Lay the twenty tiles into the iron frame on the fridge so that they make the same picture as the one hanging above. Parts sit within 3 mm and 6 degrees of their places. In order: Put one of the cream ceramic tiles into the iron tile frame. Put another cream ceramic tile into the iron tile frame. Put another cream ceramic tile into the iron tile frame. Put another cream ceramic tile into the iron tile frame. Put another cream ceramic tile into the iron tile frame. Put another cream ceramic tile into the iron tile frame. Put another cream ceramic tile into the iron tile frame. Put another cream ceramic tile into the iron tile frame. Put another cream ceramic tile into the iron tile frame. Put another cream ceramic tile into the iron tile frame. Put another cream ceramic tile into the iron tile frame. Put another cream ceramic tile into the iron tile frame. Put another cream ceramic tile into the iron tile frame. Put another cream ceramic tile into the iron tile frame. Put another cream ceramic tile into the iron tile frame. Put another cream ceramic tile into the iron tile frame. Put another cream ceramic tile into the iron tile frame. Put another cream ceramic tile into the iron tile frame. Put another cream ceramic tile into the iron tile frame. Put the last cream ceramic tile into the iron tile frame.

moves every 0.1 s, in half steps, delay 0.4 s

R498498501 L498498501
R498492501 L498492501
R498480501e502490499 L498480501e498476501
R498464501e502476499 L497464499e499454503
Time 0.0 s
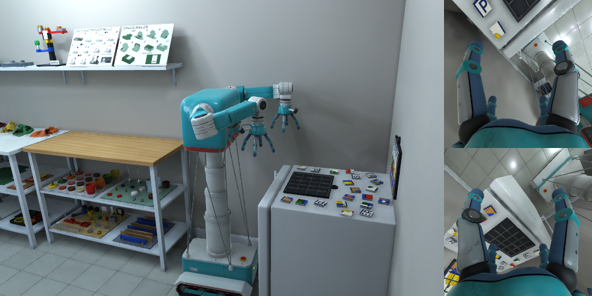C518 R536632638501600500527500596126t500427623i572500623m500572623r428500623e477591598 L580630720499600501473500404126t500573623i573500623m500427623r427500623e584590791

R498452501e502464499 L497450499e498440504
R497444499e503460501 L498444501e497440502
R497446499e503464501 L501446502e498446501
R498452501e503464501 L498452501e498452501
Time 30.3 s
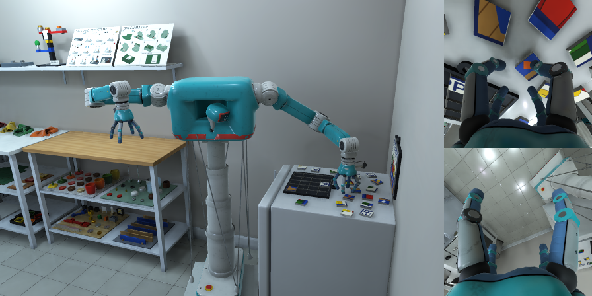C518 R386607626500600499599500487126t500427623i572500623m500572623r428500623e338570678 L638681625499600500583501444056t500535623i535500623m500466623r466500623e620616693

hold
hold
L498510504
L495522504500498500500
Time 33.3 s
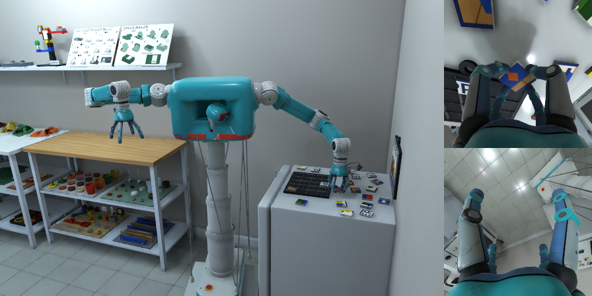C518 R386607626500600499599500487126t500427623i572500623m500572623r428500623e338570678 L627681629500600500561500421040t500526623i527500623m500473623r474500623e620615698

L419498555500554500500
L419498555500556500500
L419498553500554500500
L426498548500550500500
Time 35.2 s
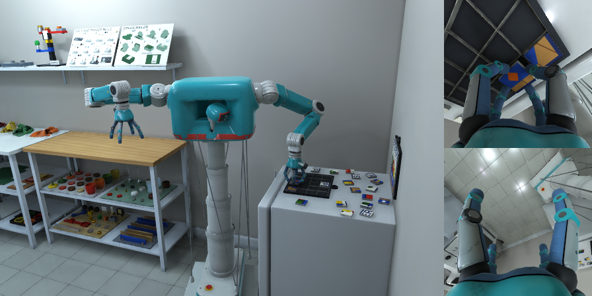C518 R386607626500600499599500487126t500427623i572500623m500572623r428500623e338570678 L583682658499600500464500407040t500526623i527500623m500473623r474500623e619606716

hold
L500498500
hold
Lt500492497i488500496m500513496r512500496
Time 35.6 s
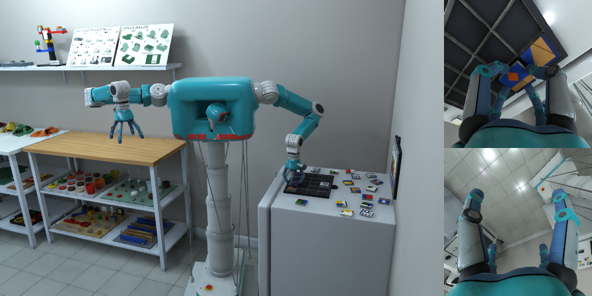C518 R386607626500600499599500487126t500427623i572500623m500572623r428500623e338570678 L581684657500600500464500407040t500526623i527500623m500473623r474500623e618608715

L500500500t500497499i496500499m500505499r504500499
Lt500501500i501500500m500499500r499500500
Lt500502500i502500500m500498500r498500500
Lt500503500i503500500m500497500r497500500
Lt500504500i504500500m500496500r496500500
Lt500506500i505500500m500495500r494500500
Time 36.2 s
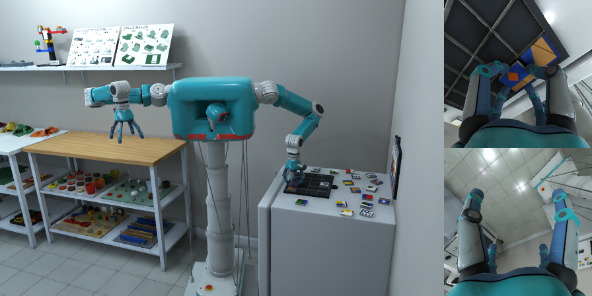C518 R386607626500600499599500487126t500427623i572500623m500572623r428500623e338570678 L581684657500600500464500407041t500527623i528500623m500472623r473500623e618609715

L498490501
L499484498500498500500
L502482486500486500500
L501486466501470502500
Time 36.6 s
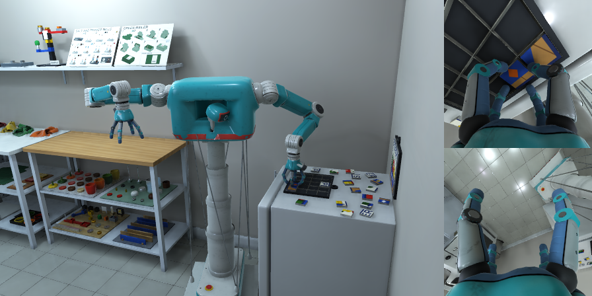C518 R386607626500600499599500487126t500427623i572500623m500572623r428500623e338570678 L581684657500600500464500407049t500531623i531500623m500468623r469500623e618609715

L501492439501446502500
L503496416500426500500
L503496406500418500500
L502496405500416500500
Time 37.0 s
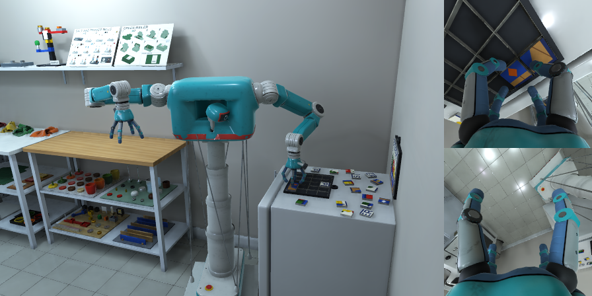C518 R386607626500600499599500487126t500427623i572500623m500572623r428500623e338570678 L581681655500600500471500404056t500534623i534500623m500465623r465500623e618609715

L503496406500416500500e470556419
L503496409500418500500e487530414
L502498415500424500500e493514417
L503498422498430501500e497504424
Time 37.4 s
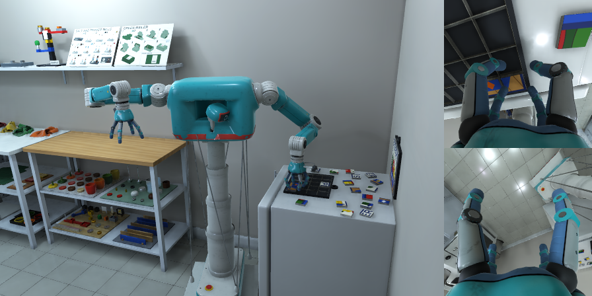C518 R386607626500600499599500487126t500427623i572500623m500572623r428500623e338570678 L582681637500600500524500403056t500534623i534500623m500465623r465500623e612623705

L501500446498450501500e496502450
L502502470500472500500
L501500489500488500500
L500498497
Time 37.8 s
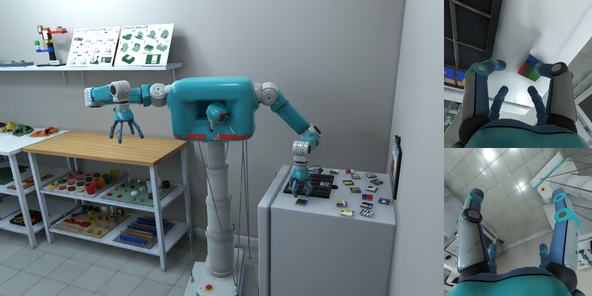C518 R386607626500600499599500487126t500427623i572500623m500572623r428500623e338570678 L583681618500600500574500433056t500534623i534500623m500465623r465500623e608631686

hold
hold
hold
L501512504500498500500
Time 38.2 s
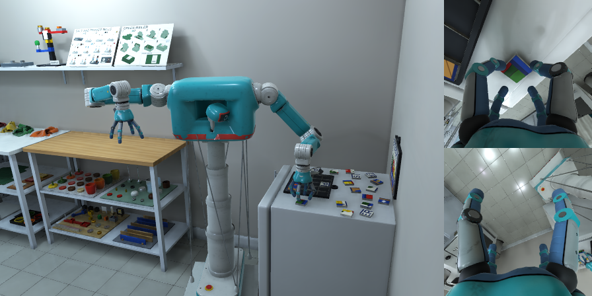C518 R386607626500600499599500487126t500427623i572500623m500572623r428500623e338570678 L583682611500600500586500449056t500534623i534500623m500465623r465500623e607632679

L502524506
L502526506500498500500
L501522502
L500516500
L500510500
hold
